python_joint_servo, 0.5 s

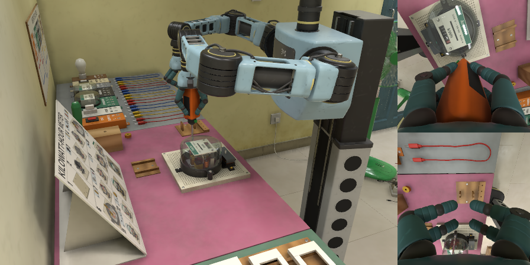R joints 105 73 -101 118 -85 91 28, 414 -301 170, 0 0 -100, -96 -27 0, 17, tips 18 -16 109, 19 17 109, -19 17 109, -19 -17 109. L joints 97 11 -89 97 -83 91 82, 391 -45 187, 0 0 -100, 100 -9 0, 19, tips 19 17 130, 19 -18 130, -19 -17 130, -19 17 130. Torso joints 675. Base. Camera 447 973 612, -7 -89 -45, -100 8 -1
right.servo_j([1.830, 1.281, -1.763, 2.056, -1.480, 1.583, 0.495])
right.gripper.move(0.017)
right.move_thumb(0.018, -0.016, 0.109)
right.move_index(0.019, 0.017, 0.109)
right.move_middle(-0.019, 0.017, 0.109)
right.move_ring(-0.019, -0.017, 0.109)
left.servo_j([1.696, 0.185, -1.557, 1.695, -1.444, 1.590, 1.427])
left.gripper.move(0.019)
left.move_thumb(0.019, 0.017, 0.130)
left.move_index(0.019, -0.018, 0.130)
left.move_middle(-0.019, -0.017, 0.130)
left.move_ring(-0.019, 0.017, 0.130)
torso.move(0.675)
base.move(0.000, 0.000, 0.000)

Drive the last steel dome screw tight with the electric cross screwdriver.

right.servo_j([1.828, 1.277, -1.764, 2.049, -1.479, 1.582, 0.492])
right.move_thumb(0.019, -0.017, 0.109)
right.move_index(0.019, 0.016, 0.110)
right.move_middle(-0.019, 0.017, 0.110)
right.move_ring(-0.019, -0.016, 0.110)
left.servo_j([1.688, 0.182, -1.565, 1.688, -1.450, 1.584, 1.421])
left.gripper.move(0.005)
left.move_thumb(0.017, -0.010, 0.116)
left.move_index(0.022, 0.025, 0.098)
left.move_middle(-0.016, 0.025, 0.099)
left.move_ring(-0.016, -0.026, 0.098)
